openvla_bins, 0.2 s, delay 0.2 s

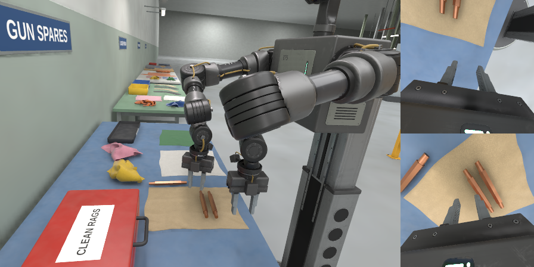R -16 195 928, -8 94 32, 96 15 -22, 34. L 130 230 746, -7 94 32, 99 2 15, 45. Base. Camera 1351, 7 -95 -32

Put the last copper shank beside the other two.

114 122 137 126 155 137 93 128 128 128 128 128 128 105 128 128 128
